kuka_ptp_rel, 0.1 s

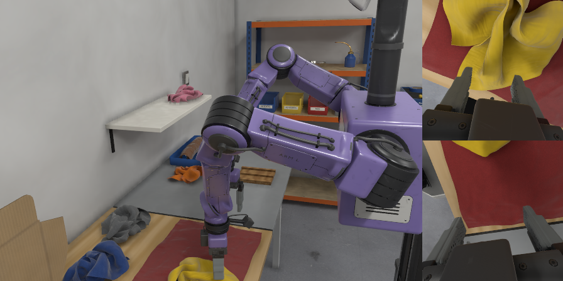R joints 124 13 38 105 -44 -54 -13, 459 -80 162, 0 0 -100, 100 -1 0, 91. L joints 113 10 33 105 -61 -42 101, 431 97 64, 0 0 -100, 30 -95 -1, 62. Torso joints 835. Base. Camera 183 918 732, 28 -90 -32, -96 -29 -3

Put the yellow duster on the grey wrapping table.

L: PTP_REL {A1 -1.15, A2 -0.18, A3 -0.19, A4 -0.81, A5 -0.85, A6 0.38, A7 0.18}
